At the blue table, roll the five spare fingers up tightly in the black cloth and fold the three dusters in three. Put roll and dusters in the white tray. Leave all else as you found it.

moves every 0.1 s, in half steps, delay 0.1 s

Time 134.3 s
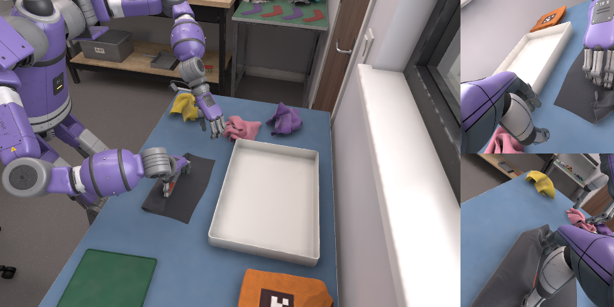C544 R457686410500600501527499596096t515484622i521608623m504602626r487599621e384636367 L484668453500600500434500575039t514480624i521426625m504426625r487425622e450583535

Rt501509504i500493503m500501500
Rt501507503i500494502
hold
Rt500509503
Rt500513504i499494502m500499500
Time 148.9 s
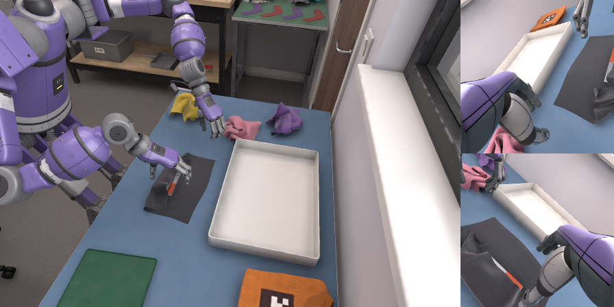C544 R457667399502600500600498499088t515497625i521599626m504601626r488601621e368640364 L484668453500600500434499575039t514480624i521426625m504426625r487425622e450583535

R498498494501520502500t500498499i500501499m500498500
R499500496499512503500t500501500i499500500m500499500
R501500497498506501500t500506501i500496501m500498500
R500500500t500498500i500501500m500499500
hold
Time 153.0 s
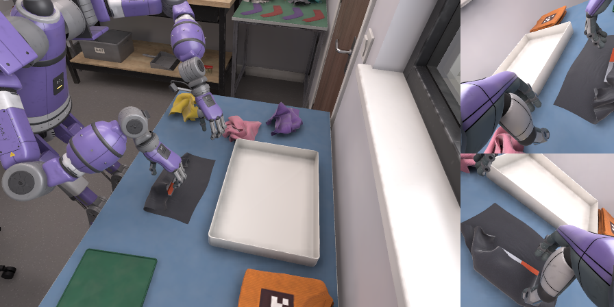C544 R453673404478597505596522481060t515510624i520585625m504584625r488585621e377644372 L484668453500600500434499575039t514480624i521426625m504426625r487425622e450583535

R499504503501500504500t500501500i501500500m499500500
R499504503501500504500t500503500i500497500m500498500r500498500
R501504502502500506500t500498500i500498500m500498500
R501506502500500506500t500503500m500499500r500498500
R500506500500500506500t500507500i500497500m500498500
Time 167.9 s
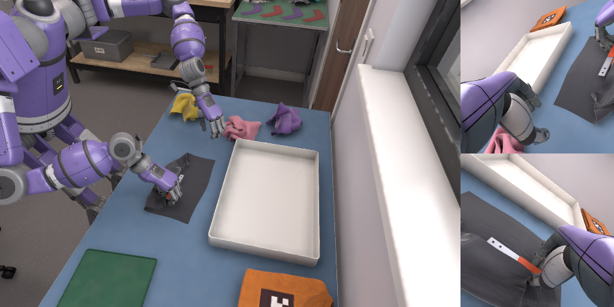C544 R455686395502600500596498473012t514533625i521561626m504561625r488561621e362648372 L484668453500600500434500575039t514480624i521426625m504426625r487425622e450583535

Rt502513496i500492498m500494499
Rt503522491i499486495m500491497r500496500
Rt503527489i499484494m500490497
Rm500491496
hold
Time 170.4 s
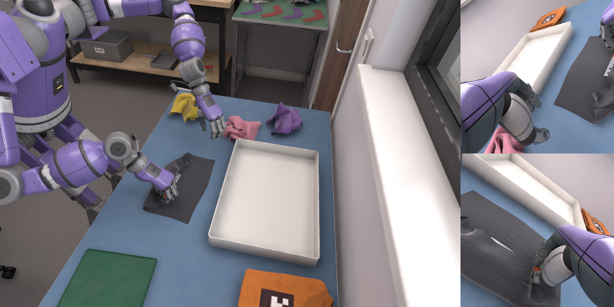C544 R453686396502600499596498473008t515537624i521560626m503560625r488553622e360648372 L484668453500600500434500575039t514480624i521426625m504426625r487425622e450583535

hold
hold
hold
R497498499
R497498499500498500500
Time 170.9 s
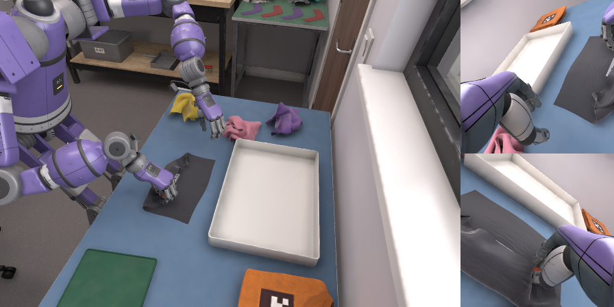C544 R452686396502600500597498474008t515537624i521560626m503560625r488553622e359648371 L484668453500600500434500575039t514480624i521426625m504426625r487425622e450583535

R498498501500496500500
R498500501500496500500
R498500501500496500500
R496500501
R496500501500498500500
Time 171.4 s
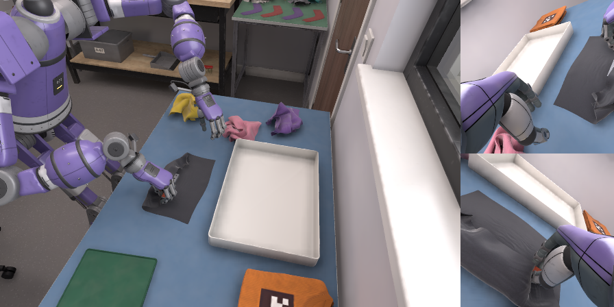C544 R451685396502600499597497477008t515537624i521560626m503560625r488553622e358647370 L484668453500600500434499575039t514480624i521426625m504426625r487425622e450583535

R498500501500498500500
R500500500500498500500
hold
hold
R500498500
R502496499
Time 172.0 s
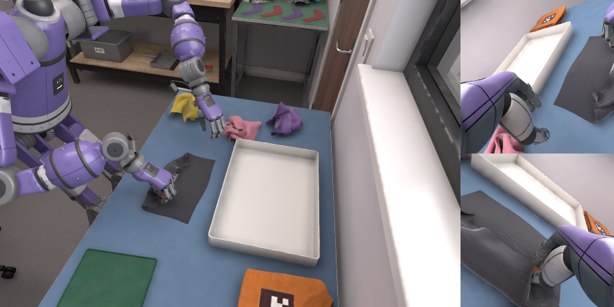C544 R451686396502600499598497478008t515537624i521560626m503560625r488553622e358647370 L484668453500600500434499575039t514480624i521426625m504426625r487425622e450583535

R502492499
R502488499
R500488500
R500488500
R500490500
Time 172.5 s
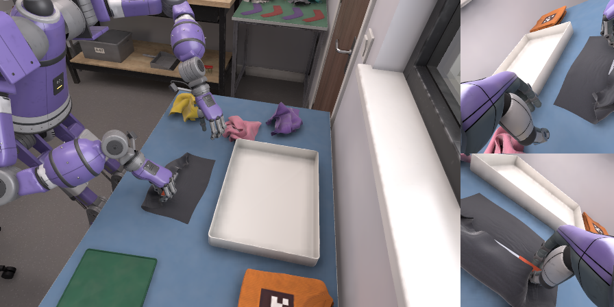C544 R451683396502600499598497478008t515537624i521560626m503560625r488553622e359647370 L484668453500600500434500575039t514480624i521426625m504426625r487425622e450583535

R500490500
hold
hold
hold
hold
R496500501
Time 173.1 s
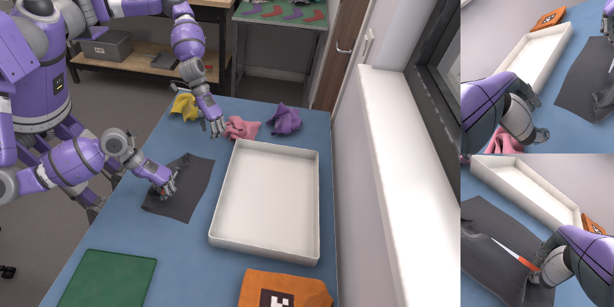C544 R451682396503600499598497478008t515537624i521560626m503560625r488553622e359646369 L484668453500600500434500575039t514480624i521426625m504426625r487425622e450583535

R492498503
R488498502
R488500502
R489502504
R489500504
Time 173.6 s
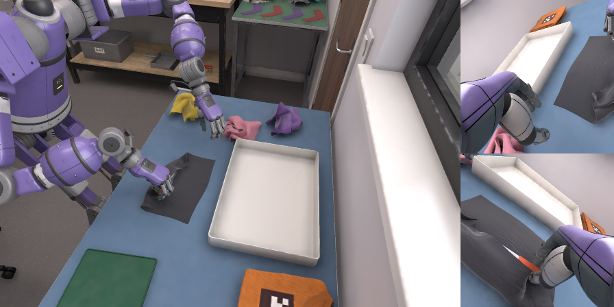C544 R449681397503600499598497478008t515537624i521560626m503560625r488553622e357646369 L484668453500600500434500575039t514480624i521426625m504426625r487425622e450583535

R491500503
R492500503
hold
hold
hold
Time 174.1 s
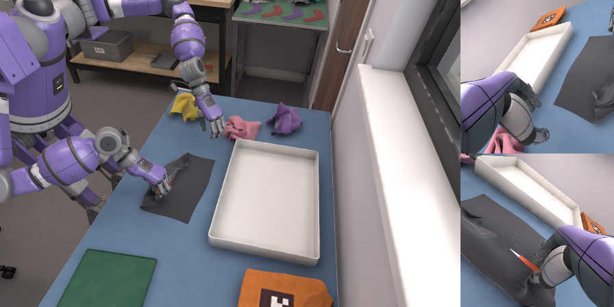C544 R447682397503600499598497478008t515537624i521560626m503559625r488553622e356646369 L484668453500600500434499575039t514480624i521426625m504426625r487425622e450583535

hold
R500500500
R500502500
hold
R500504500
R500504500
R500504500
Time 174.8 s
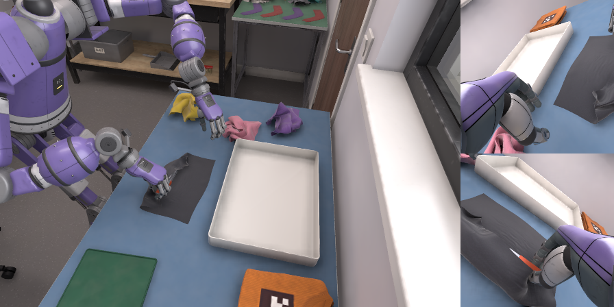C544 R447682397503600499598497478008t515537624i521560626m503560625r488553622e355646369 L484668453500600500434500575039t514480624i521426625m504426625r487425622e450583535

R500504500
hold
R500500500
hold
R500500500
hold
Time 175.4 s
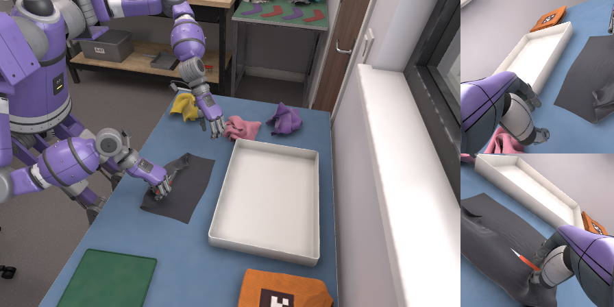C544 R447683397503600499598497478008t515537624i521560626m503560625r488553622e355646369 L484668453500600500434499575039t514480624i521426625m504426625r487425622e450583535

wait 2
Ri499484494m501491497
Rt502520491i499487495m501494497r500502500
Rt501506497i500496498m501499499r500507500
Rt500494500i500503500m500504500r500509500
Rt500492500i500504500m500505500r500509500
Rt499492501i500504500m500505500r500506500
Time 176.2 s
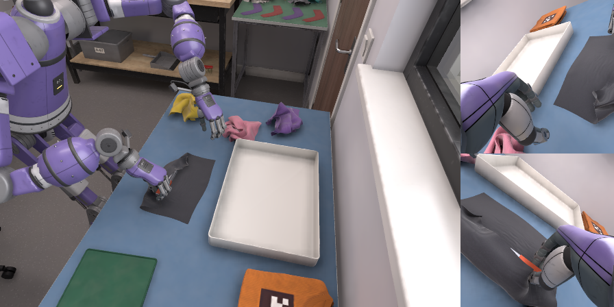C544 R447683397502600499598497478011t516535624i521562626m504561625r488559621e355646369 L484668453500600500434499575039t514480624i521426625m504426625r487425622e450583535

Rt500496500m500502500
Rt500499500i500501500
hold
hold
R500494500i500499500 L499500496500498500500
R500486500i500501500m500501500r500501500 L499502492500496500500
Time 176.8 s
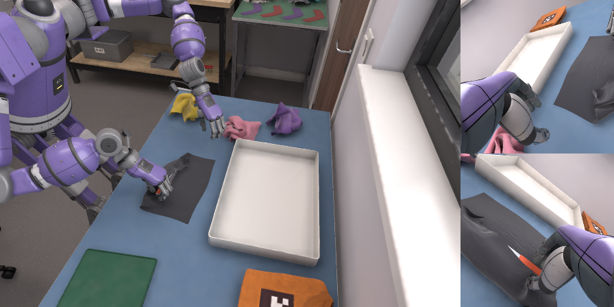C544 R447683397502600499598498478022t515528624i521565626m504565625r488565621e355646369 L484668453500600500434500575039t514480624i521426625m504426625r487425622e450583535

R499476498i500501500 L499504485500490500500
R499470498t500498500i500502500m500502500r500502500 L498506482500486500500
R499472496i500501500m500501500 L498508475499482498500
R503480495t500497500i500502500m500502500r500503500 L498508473499480498500
R510490491r500502500 L498508473500480500500
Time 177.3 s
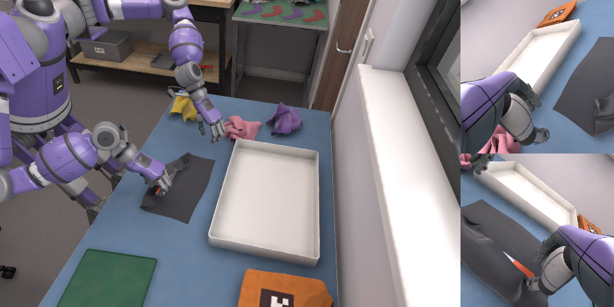C544 R447676397503600499598497478025t515527624i521567626m504567625r488567621e357645367 L484670448500600500425500566039t514480624i521426625m504426625r487425622e451587531

R516494486t500498500i500502500m500502500r500503500 L498508475500480500500
R525498481m500502500 L496508476499480498500
R530498477500502500500t500498500i500502500m500503500r500502500 L496508476499480498500
R536498475t500498500i500502500m500502500 L499510477499480498500
R538498475500502500500t500498500i500502500m500502500r500502500 L499510477499480498500
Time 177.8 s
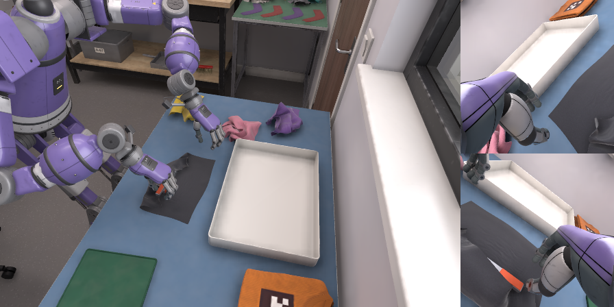C544 R453675392502600499597498477031t515524624i521570626m504570625r488571622e360644367 L483672442501600500414501551039t514480624i521426625m504426625r487425622e453592524

R539500477t500498500i500502500 L497512478499480498500e502512468
R539500477t500497500i500502500m500502500r500502500 L499514477499480498500e501512464
R535508478i500502500r500502500 L499522479500480500500e499522465
R534520480t500498500i500502500m500502500r500502500 L499528479500480500500e498526463
R530532484 L498534482500482500500e496528463
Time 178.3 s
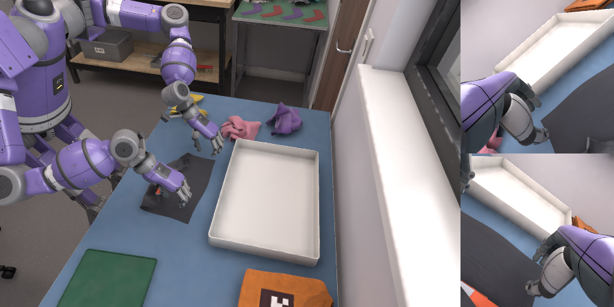C544 R463676386502600500597498477037t515521624i521573626m504573625r488574622e368643367 L483676436501600500406501534039t514480624i521426625m504426625r487425622e453596515

R527534487t500499500r500501500 L499534484499486498500e494526468
R520528491 L500526487499490498500
R511520494 L500518494500494500500
L499508498500496500500
R502502499 L500502500
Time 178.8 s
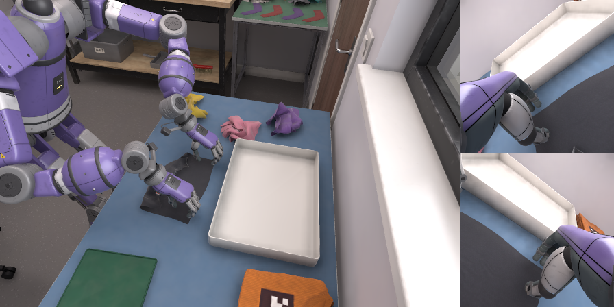C544 R468683383502600499597498477039t515520624i521574626m504574625r488575622e371644370 L483683433502600499403502524039t514480624i521426625m504426625r487425622e452602507

hold
R500500500
hold
R500504500 L502504499
R500510500500502500500 L502510499
R501512502 L500512500500502500500
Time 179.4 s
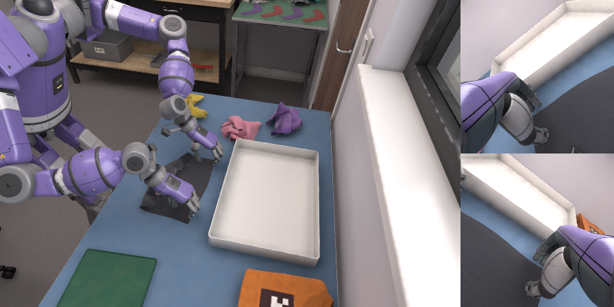C544 R469684383502600499597498477039t514520624i521574626m504574625r488575622e371644370 L483684432502600499403502523039t514480624i521426625m504426625r487425622e451603507

R501512502 L500512500
R500512500 L500512500
R498510501 L499510498
hold
Lt501500500
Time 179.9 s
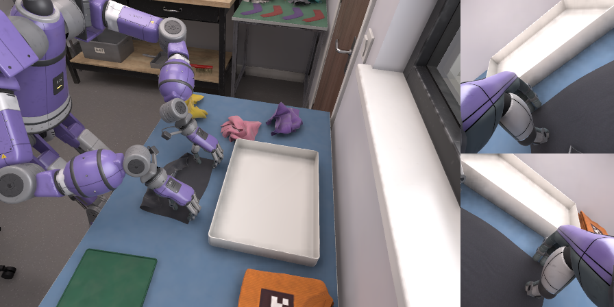C544 R469686383502600499597498476039t514520624i521574626m504574625r488575622e371645371 L483686432502600500403502524040t514481624i521426625m504426625r487425622e451605506

hold
Rt501499501
R500502500
R500504500 L500504500
R500506500t502498500 Lt502501501
R500508500 L500506500
Rt501502500i500498500m500499500r500495500 Lt501500500r500503500
R496508501t501510498i500494499m500497499r500493500 L496506501t501491499i500504500m500502500r500506500
R494508502t502521495i500488497m500494498 L494506502t502482496i500510498m500505499
R494506502t504533489i499483495m500491497 L494506502t504470491i500517496m500509498
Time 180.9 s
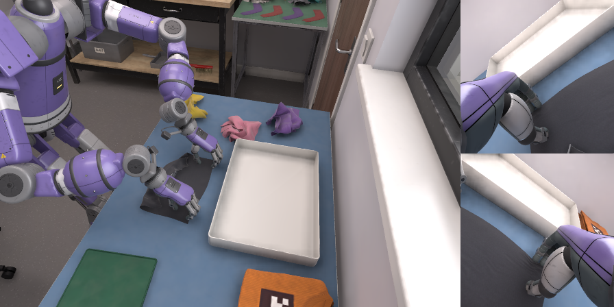C544 R468686383502600499597498476033t514523624i521570625m504572625r488569622e371645371 L482687432502600499403502524035t514478624i521428625m504427625r487430622e451605506

R498506501t505536486i499482494m501490497r500498500 L498506501t505465486i499520494m500512497r500503500
R494504500i500485495m501491498r500497500 L494504502t503476489i499516495m500511497r500504500
R494502500t502516493i500487496m500493499r500495500 L492504503t502484493i499513496m500510498r500506500
R494504500t502516492i500485495m500494499r500495500 L492504503t502484493m500507499r500506500
R494506502t502517492i499483495m500494499r500495500 L494506502t502484492i500517494m500505499r500505500
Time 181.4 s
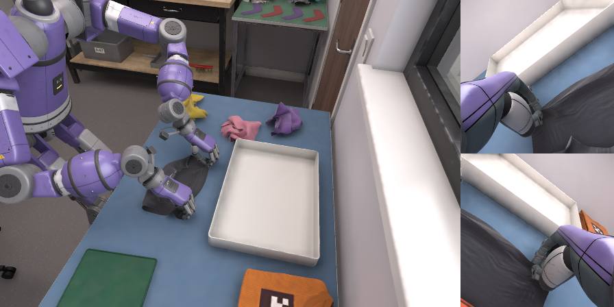C544 R467687384503600499597497476000t517547618i521561623m504560622r488564622e369646371 L481687432503600499403503524000t517452618i520439623m504442622r487436622e451606507

R492510503t502518491i499482494m500494499r500496500 L493508504t502484492i500518494m500505499r500505500
R491510503t502519490i499480493m500493498r500496500 L491508503t502483491i500520493m500506499r500504500
R490510501 L489508504t502482491r500503500
R489510504t503520490i498478492m500493498r500497500 L489508504t503482490i499522492m501506498r500503500
R489510504 L488510502t502482490m501507498
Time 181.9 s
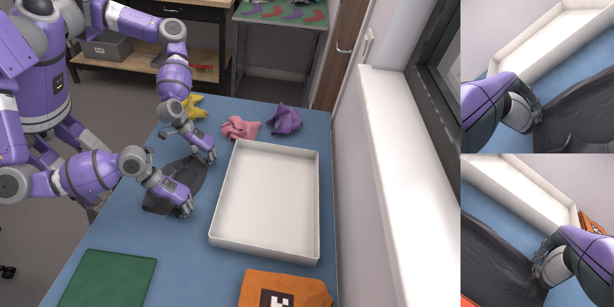C544 R466687384504600499597496476000t517549618i522562625m504558623r488558622e368646371 L480687433503600499403503524000t517450618i521438625m504444623r487443622e451606507

R490510501t503520489i499477491m501492497r500498500 L491510503t503481489i499524491r500502500
R491510497t504521488i501475491m501491497r500498500 L493508504r500502500
Ri500475490 Lt504480488i503525490m500507497
Ri499475490r500498500 Lt504479488m501507497r500502500
Rt504522487i502474489m501491496
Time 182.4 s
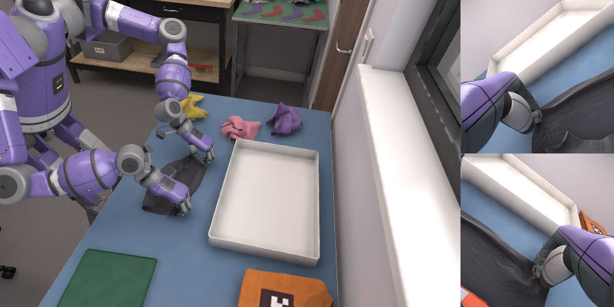C544 R465687385504600500597496476000t515549619i517562626m504557624r488555622e367646371 L479687433503600499403503524000t516450619i516439625m504446623r487446622e451606508

R496510495i503474490 Li503525490m501507497
Lt503479488
Rt504523487r500499500 Lm500507497r500501500
Ri501474489 Li500526489
Rm500490496 Lm500506497
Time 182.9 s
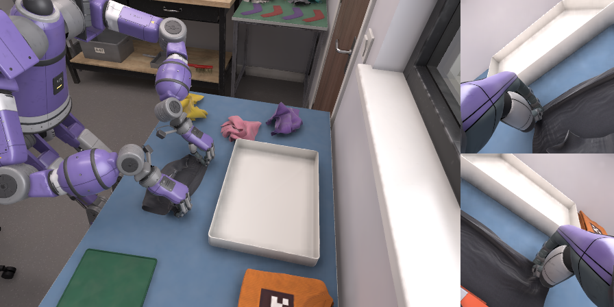C544 R465687385504600499597496476000t516549620i519562626m505557625r488553622e367646371 L479687434503600499403503524000t519447618i520439626m505448623r487448622e451606508

Rm500490495 Lt501481489i499526489
Rr500499500 Lm500507497r500501500
Rt503523486i496475489m500490495
R496508501 L497506499t503482489i498523490r500502500
R496506501 Lm501506497
R498504501 L497504499t503481489
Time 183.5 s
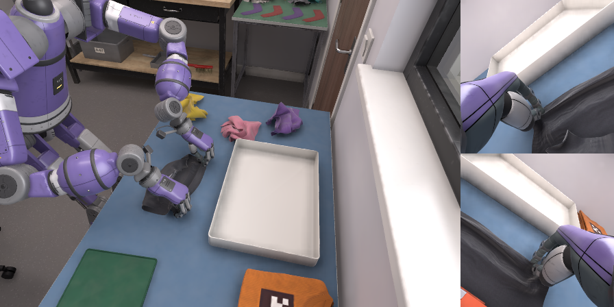C544 R465687384503600499597497476000t516550619i523560626m504556624r488552622e367646370 L479687433503600499403503524000t516446618i522443626m504450623r487450622e451606508

L497502499i497524489
R497502499
Lt503480488r500501500
Lm501507496
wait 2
R500500500 L497500499
R498494501 L496496499
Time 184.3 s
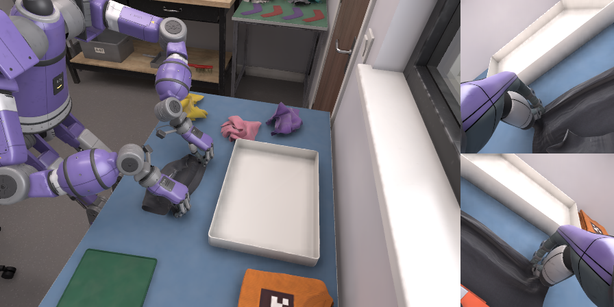C544 R464686384502600499597497476000t516550620i523560626m504556624r488552622e367646370 L479686434502600499403503524000t517445618i523442626m505450623r487451622e451606508

R496486501499500498500 L496488499499500498500
R494480500499500496500 L494478502499500496500
R492476503498500494500 L491472503498500494500
R489474504499500492500 L486470503497500492500
R486474503499500490500 L484472503499500490500
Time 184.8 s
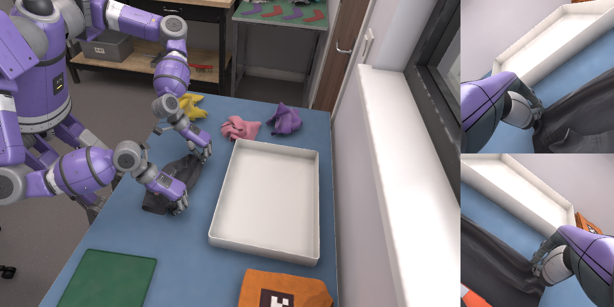C544 R463683385505600499597495476000t516550620i523559626m504556624r488552622e365645369 L477682434505600499403505524000t517445618i523442626m505450623r487451622e451604510

R482474504496500489500 L482472504498500488500
R481474506496500489500 L478474505498500488500e504488505
R480478504498500488500 L477476506497500491500e503488503
R478480503498500488500 L475478506497500491500e501494502
R477484506497500491500 L473482507498498488500e501498502
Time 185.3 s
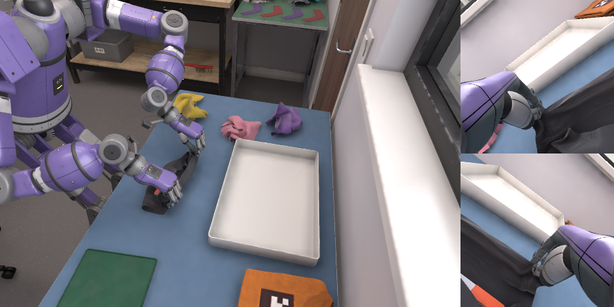C544 R459676386515599496596484476000t516550620i523559626m504556624r488552622e358645367 L472675435515599496404515524000t517445618i523442626m505450623r487451622e452601512

R475488506497500491500 L471486508498500488500e499502498
R475490506498500488500 L470488506498500488500e499504498
R475492506499500490500 L473490507499500490500e499504496
R477494506497500492500t504524486 L475496506497500492500
R484496503498500494500 L482498504498500494500
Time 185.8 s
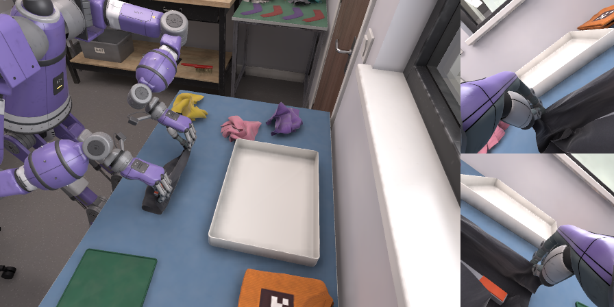C544 R453672387525597494594474477000t516550620i523559626m504555624r488552622e349644366 L465670437525597494406526523000t517445618i523442626m505450623r487451622e452601512

R491498503499500496500i497475489 L488500502
R496500501r500499500
hold
hold
hold
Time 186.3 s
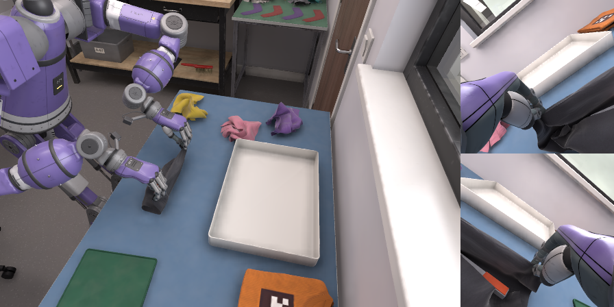C544 R450671388528596493593471477000t515550620i521560626m503555624r488551622e345644367 L462670437528596493407529523000t517445618i523442626m505450623r487451622e452603511

hold
Ri499474488
hold
R498498501 L501496502
R498496501 L499494503
R497490499499498498500 L499490503499500498500
R496486499 L497486503
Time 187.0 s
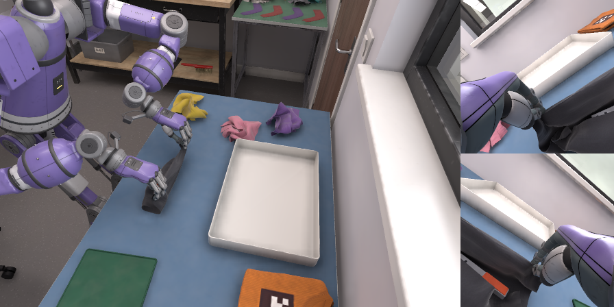C544 R450671388528596493593471477000t515550620i521560626m503556624r488551622e345644367 L462669437528596493407529523000t517445618i523442626m505450623r487451622e452602512

R492484501499500498500 L493484504499500498500
R490484501499500498500 L491484505501500496500
R488486502499500496500 L489486504
R486492503499500496500 L484490503499500496500e502494493
R484494503501500496500 L483494506499498496500
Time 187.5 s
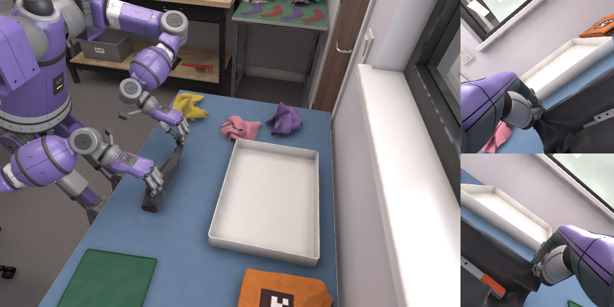C544 R448667388531595492592468478000t515550620i521560626m503556624r488551622e343642365 L460665438531595493408531523000t517445618i523442626m505450623r487451622e452601512

R484496503501500496500 L485496505499498496500
R487496504499500496500 L486496503
R492500501 L490498501499500498500
R496500499
hold
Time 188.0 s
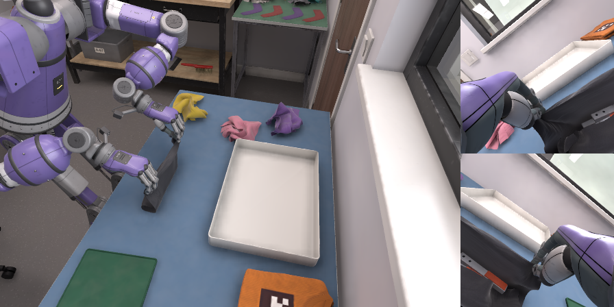C544 R445666389533594492591466478000t515550620i521560626m503556624r488551622e339642365 L457664439533594492409534522000t517445618i523442626m505450623r487451622e452601510

hold
hold
R498500501 L498500501
R496500501 L494500502
R491500503501500502500 L489502504501500502500
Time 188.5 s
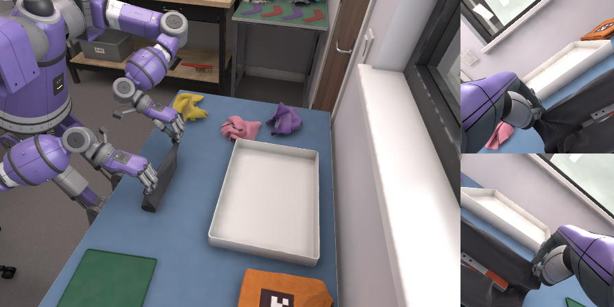C544 R444666389533594492591466478000t515550620i521560626m503556624r488551622e339642365 L456664439533594492409534522000t517445618i523442626m505450623r487451622e452602510

R487498504 L487502504501500504500
R483498506501502504500 L482502504501500504500
R480500504 L480502504501502504500
R478500505501500504500e489488493 L478504505501502504500
R481502506501500504500e491486490 L480504504501500504500
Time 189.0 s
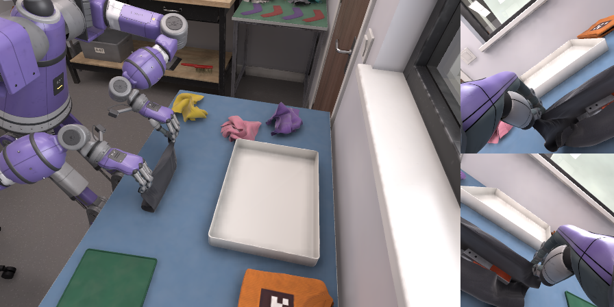C544 R440666390531595493592468477000t515550620i521560626m503556624r488551622e336641365 L452665440530595492408531523000t517445618i523442626m505450623r487451622e452603510

R481504506501500504500e488492496 L480508503
R480506504501500504500 L480508504501500504500
R482508504 L482510504501500504500
R487508504501500502500 L486508503e500500494
R491506503 L490508501501500502500e499500492
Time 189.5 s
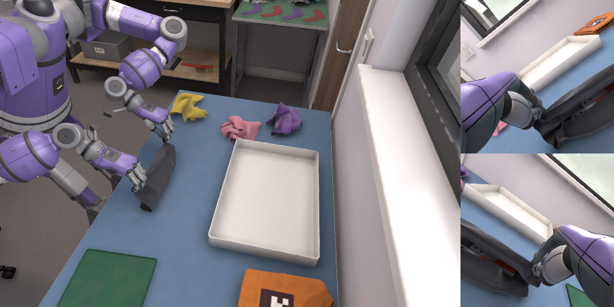C544 R435667392528596493593471477000t515550620i521560626m503556624r488551622e333639364 L447667441528596493407528523000t517445618i523442626m505450623r487451622e451605509

R494504502501500502500 L494504500
hold
hold
hold
hold
